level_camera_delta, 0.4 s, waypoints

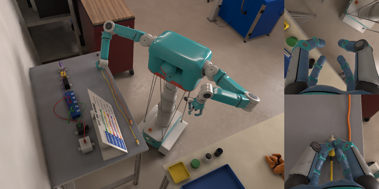R -305 1395 1416, -30 74 61, 87 48 -15, 4, tips 0 -2 121, 6 0 122, 0 15 122, -14 0 122. L 394 1148 785, -13 99 1, -61 -9 79, 39, tips 0 26 123, 26 0 123, 0 -26 123, -26 0 123. Base. Camera 1419, 5 78 62, 100 -6 0

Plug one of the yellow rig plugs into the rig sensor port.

R499476500500500500496t500518487i471500475m500472480r527500481 L500500500500500500501t500500500i500500500m500500500r500500500 B500500500
